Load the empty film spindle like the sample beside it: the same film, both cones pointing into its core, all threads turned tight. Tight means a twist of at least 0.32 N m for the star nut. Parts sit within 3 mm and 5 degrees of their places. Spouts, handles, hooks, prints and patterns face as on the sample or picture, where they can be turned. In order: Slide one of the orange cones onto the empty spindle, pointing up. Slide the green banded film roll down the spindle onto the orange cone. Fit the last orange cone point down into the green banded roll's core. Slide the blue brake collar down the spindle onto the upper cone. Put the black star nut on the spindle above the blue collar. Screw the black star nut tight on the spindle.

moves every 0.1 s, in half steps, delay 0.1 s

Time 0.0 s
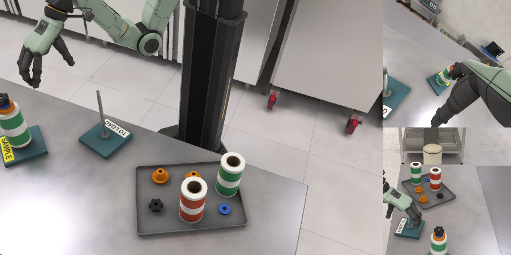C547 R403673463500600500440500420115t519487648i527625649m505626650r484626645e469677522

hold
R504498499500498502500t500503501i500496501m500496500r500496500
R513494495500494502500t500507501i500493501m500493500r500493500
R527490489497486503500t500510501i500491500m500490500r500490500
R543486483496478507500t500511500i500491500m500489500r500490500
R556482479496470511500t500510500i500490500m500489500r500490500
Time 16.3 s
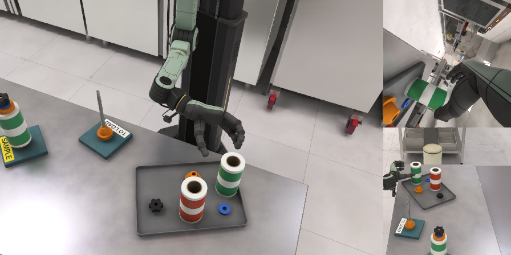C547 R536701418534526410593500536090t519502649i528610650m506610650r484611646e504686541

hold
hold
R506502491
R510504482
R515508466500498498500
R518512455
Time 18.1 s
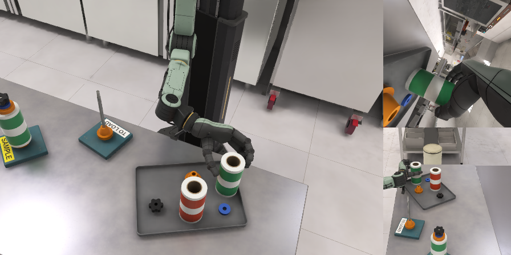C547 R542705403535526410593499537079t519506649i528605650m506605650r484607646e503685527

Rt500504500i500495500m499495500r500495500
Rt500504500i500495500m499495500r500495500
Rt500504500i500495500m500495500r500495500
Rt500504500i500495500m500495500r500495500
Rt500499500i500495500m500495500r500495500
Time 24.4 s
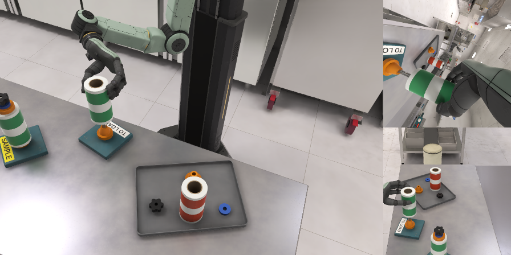C547 R441681447482528406598499481063t519514649i527595650m505596650r484595645e495685539

R502560502
R502546502
R500536500t501541491i500477496m500487497r500494499
R500526500
R500520500
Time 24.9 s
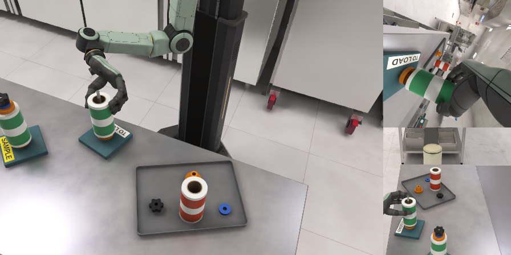C547 R441694447482528406598499481063t519514649i528595650m505596650r484595645e498686540

R500512500
hold
hold
Rt500521498i500488499m500493499r500497500
Rt499500500i500499500m500499500r500500501
Rt500499500i500501500m500501500r500501500
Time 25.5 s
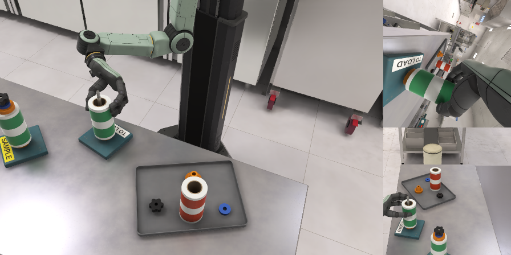C547 R441695448482528406598500481065t519512649i528595650m505596650r484596646e498686540

hold
Rt500501500i500501500m500501500r500501499
Rt500501500i500501500m500501500r500502500
Rt500496500i500505500m500505500r500505500
Rt500494500i500510500m500508500r500508500
Rt500492500i500510500m500509500r500509500
Rt500497500i500505500
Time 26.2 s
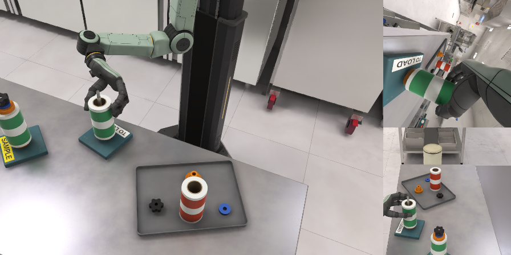C547 R441695447482529406598499481079t519506649i528604650m505603650r484603645e498686540

hold
Rm501500500
R501498506
R502496517t500501500
R507492534
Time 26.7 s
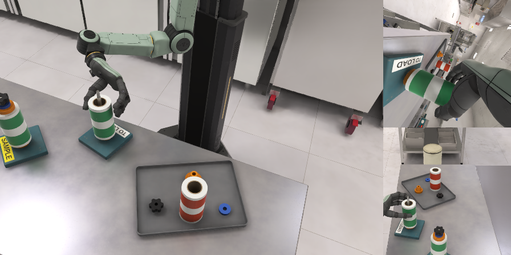C547 R441695449482529406598499481084t519504649i528607650m506607650r484608645e499686541

R511488555
R524472560502498500500
R540450552506496501500
R557440529508494502500
R571442501508490502500
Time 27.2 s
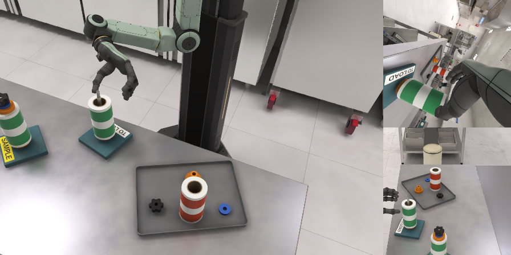C547 R450685462484532407599501483083t519505649i528607650m506607650r484608645e507686544

R577458474508484500500
R578482453509482498500
R574506440507480495500
R571524436505480495500
R567534435505482495500
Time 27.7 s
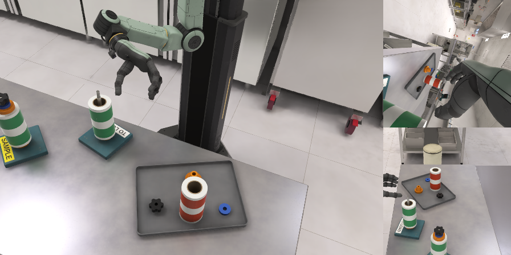C547 R471683450499539408600500499083t519505649i528607650m506607650r484608645e508686545

R565540436505482497500
R564544438505484497500
R565544436505486497500
R565544436507486497500
R566542439507486497500
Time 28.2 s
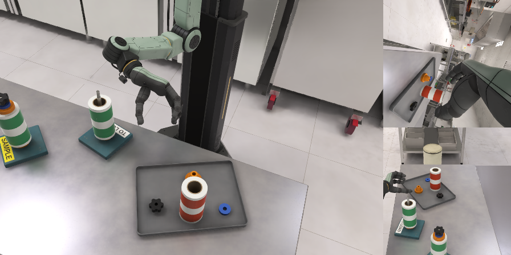C547 R489695433512544411599497513083t519505649i528607650m506607650r484608645e504686542

R566542439505486497500
R567544437505486497500
R564546438505486497500
R560546439505486495500
R553542444505488495500
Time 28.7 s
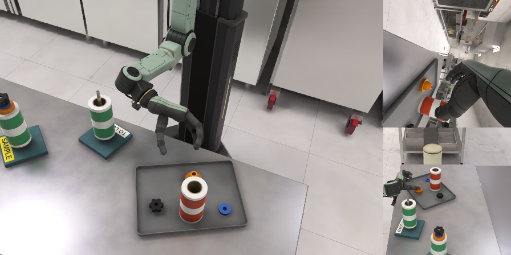C547 R507707416525548416597494525083t519505649i528607650m506607650r484608645e499685532

R543536452505490497500
R532526464502492498500
R521518478502494498500
R513510488
R505502495500498500500
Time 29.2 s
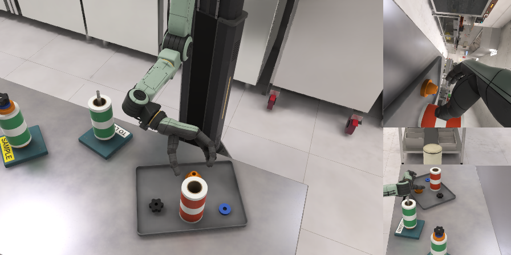C547 R515714408531550419595491531083t519505649i528607650m506607650r484608645e498684523

hold
hold
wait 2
R500510500t501503500i500497500m500497500r500497500
R500520500t501505500i500496500m500495500r500495500
R500530500i500496500m500495500r500495500
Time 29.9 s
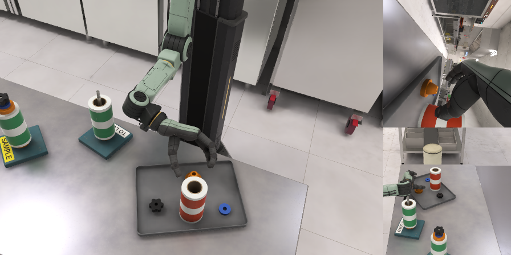C547 R515715408531550419595491531080t519506649i528606650m506605650r484606645e497684523

R500536500t500505500i500495500m500495500r500495500
R500538502t500504500i500495500
R500536502t500509500i500496500
R498530500t499500500i500499500
R498520500t500499500
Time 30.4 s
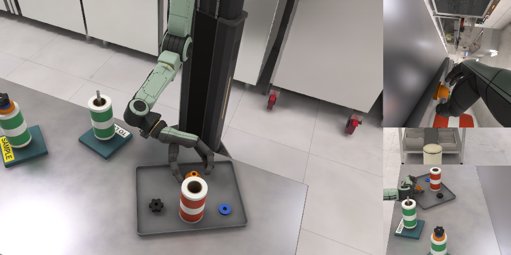C547 R515725408531550419595491531065t520515649i528599650m506600650r484600645e497683522

R500510500t500498500
hold
hold
hold
Rt502517500i500488500m500510500r500510500
hold
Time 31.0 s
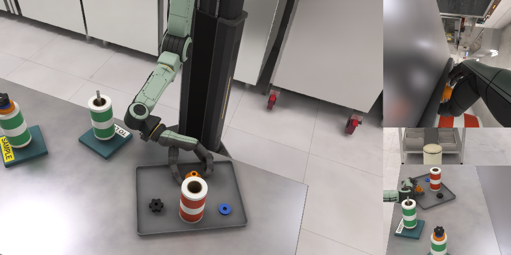C547 R515727408531550419595491531067t519514649i528599650m506600650r484600645e497683522

Rt502513500i500488500
Rt501509500i500489500
Rt502513499i499488499
Rt502515498
hold
hold
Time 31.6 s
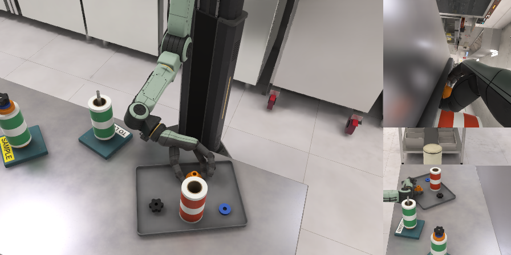C547 R515727408531550419595491531055t521525650i527590651m506609650r484610645e497683522

hold
R500488500
R500472500
R500456500
R500448500
R500454500
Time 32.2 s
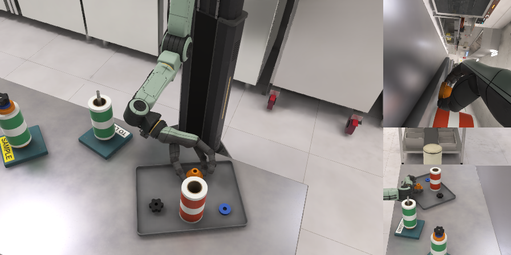C547 R515720408531550419595491531055t521525650i527590651m506609650r484610645e497684523

R500470500
R500486500
hold
R500498500
hold
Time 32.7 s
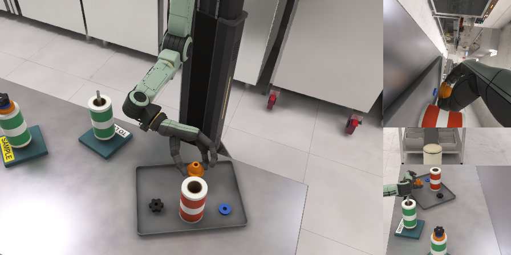C547 R515714408531550419595491531055t521525650i527590651m506609650r484610645e497684523

hold
R496490501505502497500
R491478502510502494500
R485460505515502489500
R478444508519504486500
R473434511527504481500
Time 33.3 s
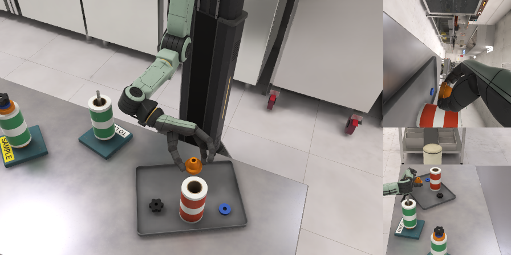C547 R512706409533556424594481527055t521525650i527590651m506609650r484610645e496683521

R469428512529506480500
R466430513529506478500
R466434513530504476500
R465440513528504475500
R463444512528506475500
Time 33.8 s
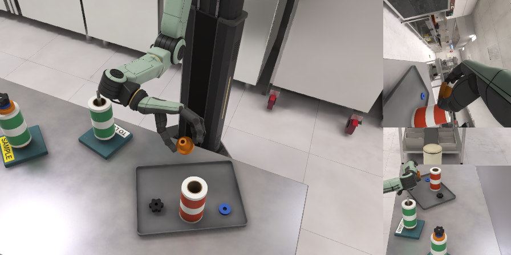C547 R503688414544567440588455514055t521525650i527590651m506609650r484610645e489680514

R462450514528506475500
R462454514526504475500
R462458514524504473500
R460462514524504473500
R460468514524504473500
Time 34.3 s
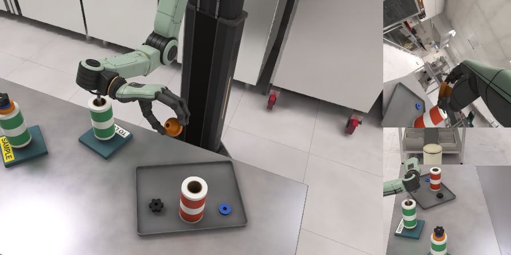C547 R493676418558567454574433496055t521525650i527590651m506609650r484610645e482678510

R463470512524504473500
R463474512524504473500
R463476512524504473500
R462478514522504472500
R462480514522504472500
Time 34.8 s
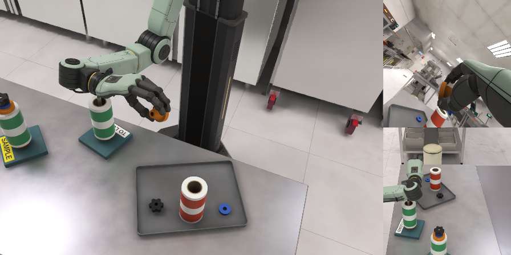C547 R483668423574559467554419476055t521525650i527590651m506609650r484610645e476676509

R465484513523504470500
R465486513523504470500
R465486513522504472500
R466488513522504472500
R468492514523504470500
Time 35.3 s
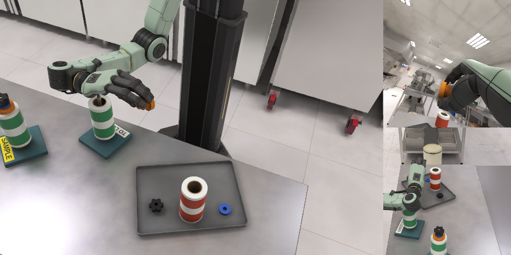C547 R474664427587542475529415456055t521525650i527590651m506609650r484610645e473675511

R468494516523504470500
R468492516523504470500
R468494516523502470500
R470498516522502472500
R470498516522504472500
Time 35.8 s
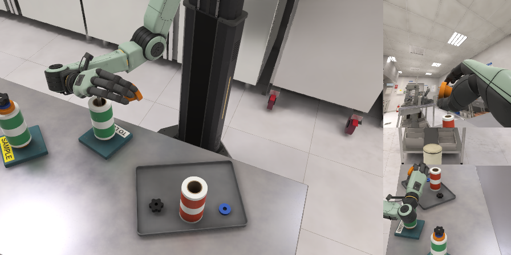C547 R466661431595521479504422438055t521525650i527590651m506609650r484610645e472677515

R470498518523504470500
R470500518521502470500
R470502518521502470500
R467502520523504470500
R467504520522504472500
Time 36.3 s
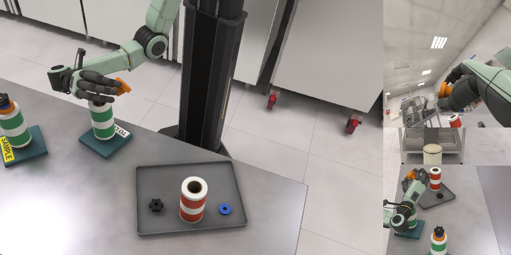C547 R457660436598498478481439423055t521525650i527590651m506609650r484610645e474679521

R469506520522502472500
R469508520523502470500
R469508520521504470500
R469510522521504470500
R471510520523502470500
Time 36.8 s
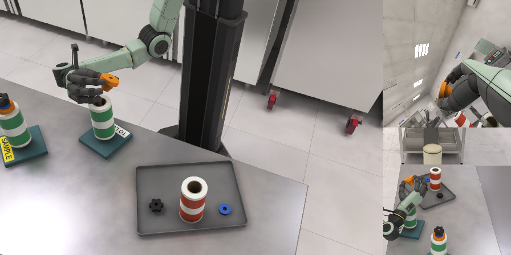C547 R448662441593476472465464413055t521526650i527590651m506609650r484610645e478681527

R473512521523502470500
R475514519521502470500
R478514518521502470500
R483514515520502472500
R487514512517502477500
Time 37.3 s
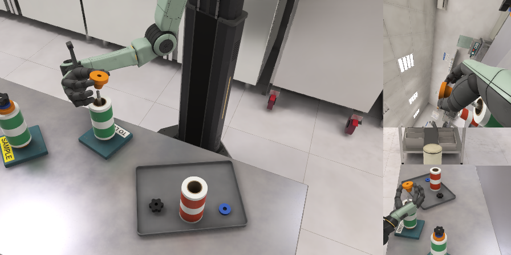C547 R440665446583457464457494410055t521526650i527590651m506609650r484610645e483683532

R494512509514502481500
R496506507509502486500
R499504504506500491500
hold
hold
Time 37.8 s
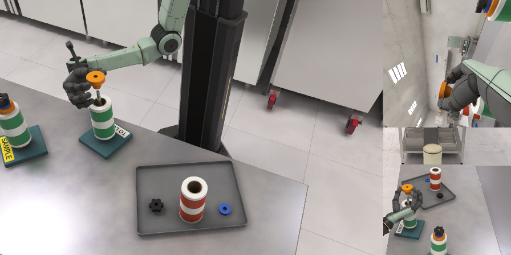C547 R439666447577451459457507410055t521526650i527590651m506609650r484610645e487684535

hold
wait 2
R500506500500500498500
R500514500501500496500
R500518500
R500518500502500498500
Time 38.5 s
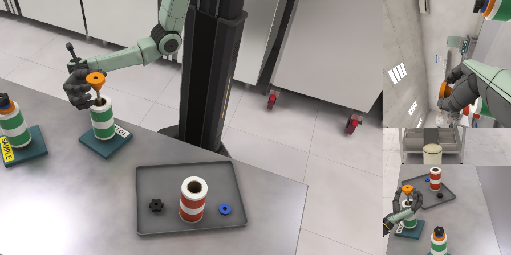C547 R439668447576450459457508410055t521526650i527590651m506609650r484610645e487684534

R500518500
R500520500
R500522500501500504500
R500524500504500509500
R498524502510500519500
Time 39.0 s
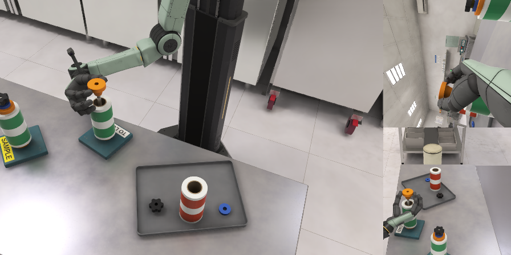C547 R439674447577452458457509410055t521526650i527590651m506609650r484610645e485684534

R495524503513502525500
R495524503514502528500
R498526502516500528500
R498522500515500526500
R498518500510500521500
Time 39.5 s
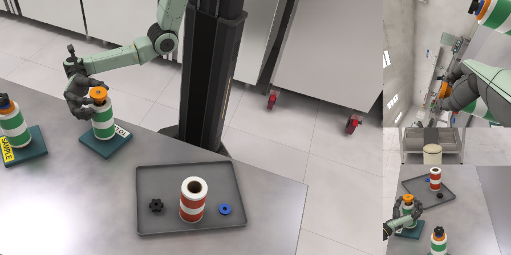C547 R439682448585477453454510412055t521525650i527590651m506609650r484610645e483683534

R500512500507500516500
R500508498506500510500
hold
hold
hold
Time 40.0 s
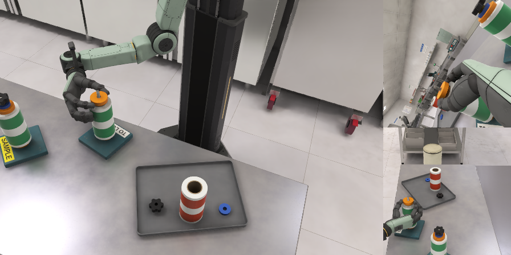C547 R438685448587487452453510412055t521525650i527590651m506609650r484610645e483683534

Rt501507499i500494499
Rt500501500i500501500
Rt500499500m500501500r500501500
Ri500501500
R500500500t500499500i500501500m500502500r500502500
Rm500502500r500502500
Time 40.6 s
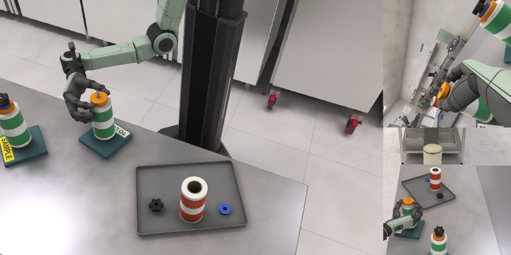C547 R439685447587487452453510412059t521523650i527592651m506610650r484611645e483683534

Rt501495500i500505500m500505500r500505500
Rt500489499i500509499m500508500r500508500
Rt499485499i500513499m500510500r500510500
Rt498486499i500512499m500510500r500509500
Rr500506500
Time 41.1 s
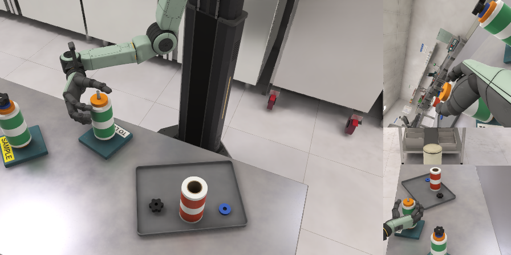C547 R438685448587487452453510412086t520509649i527605650m505622650r484623646e483683534

Ri500503500m500502500
Rr500499500
Rm500498500
Rm500497500r500497500
hold
Rm500497500r500497500
Rm500497500
Rm500497500r500497500
Rm500497500r500497500
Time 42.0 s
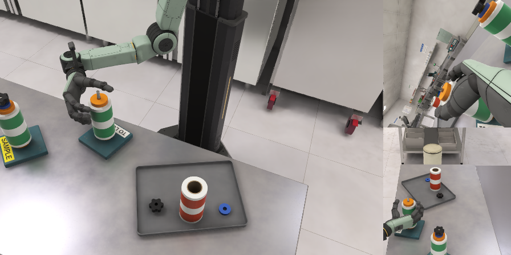C547 R438685448587487452453510412090t519505649i527609650m506619650r484619646e483683534

Rr500497500
Rm500497500r500497500
Rm500497500r500497500
Rm500497500r500497500
Rm500497500
Rm500497500r500498500
Rm500497500r500497500
Rm500497500r500497500
Rr500497500
Rm500497500r500497500
Rr500497500
hold
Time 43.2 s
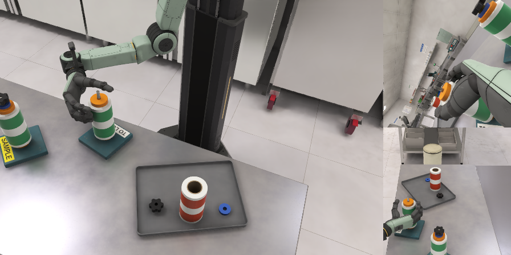C547 R438685448587487452453510412085t519505649i527609650m506609650r484610645e483683534

R498496502
R491490504
R481480510
R470468518
R463462521
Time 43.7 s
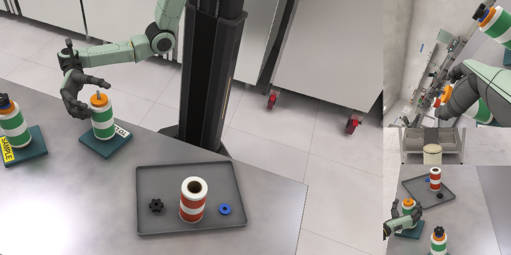C547 R434681450587488452453510413085t519505649i527608650m506609650r484609645e480683534

R463464521
R472470516
R481480510
R491488504
R498496502
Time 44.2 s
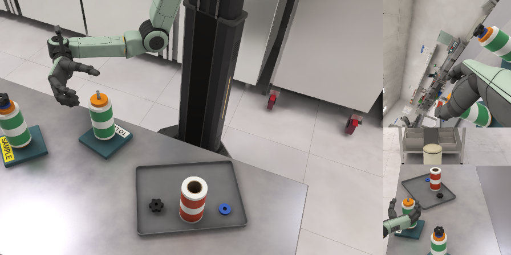C547 R428674454587488452453510413085t519505649i527608650m506609650r484609645e475681534

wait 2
R500500500t500499500m500498500
Rt500495500i498505500m500484496r500492499
Rt500490500i495511500m500459478r500470490
Rt500486499i493514499m501452456r501447465
Rt500488499i494510498m502464452r502451442
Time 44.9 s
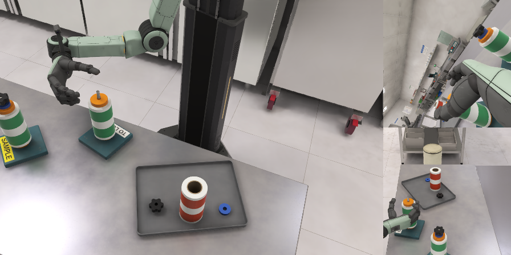C547 R428674454587487452453510412081t519497649i524618650m505577636r484587639e475681534

Ri497505498m502485468r502473452
Rt500497499m501496487
Rm501499493r501499492
Rm500500494r500501494
Ri500503499
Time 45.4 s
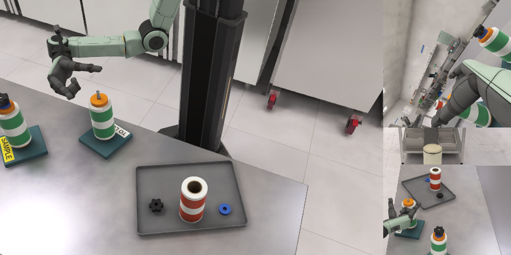C547 R428674454587487452453510412081t519487647i520622649m508552593r487547583e475681534

hold
R500500500500500502500t500506501i500498500
R504496493501500504500t500510502i500494501
R510488484503498507500t500512501i500492500
R522480466507498514500t500511500i500493499
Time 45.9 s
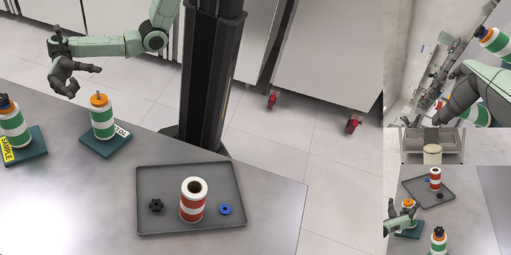C547 R428673452587490452453510412070t519494649i520614651m508553589r486549580e475681533

R531476449509498523500t500511500
R545476436512496529500t500510500i500495499
R556478430514496532500t500509497i499493500
R564486430516496532500t501510490i500490495
R572494432515496534500t501510485i500489490
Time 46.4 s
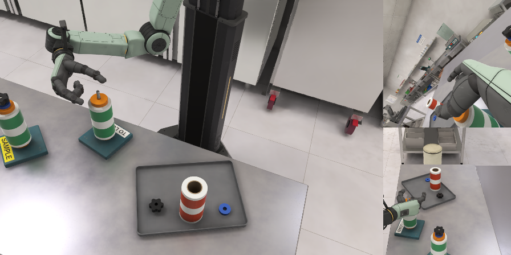C547 R440669437588516456454508412048t520511647i519604650m508553589r486549580e477681528

R577500435513498534500t502507487i502490485
R583504438513498534500t501505490i502492486
R588508441514498532500t501505494i501497492
R592510444514500532500i500499498
R595512449512500531500t501506497i500498502m500500499r500500499
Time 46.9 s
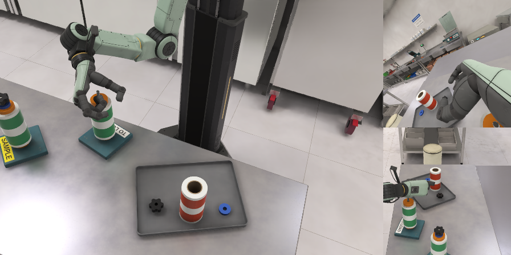C547 R462671420579548463454506411029t522523630i522590632m508553589r486549580e485682523

R596510453512498531500t499498500i500500498m500500501r501500500
R598510456512498531500t499498502i500500499m500500501
R597510458512500531500t500505499i501493496m500500498r500500498
R597510459510500529500t501499499i500500499m500500499r499500500
R596508461510500529500t501499499i500500499
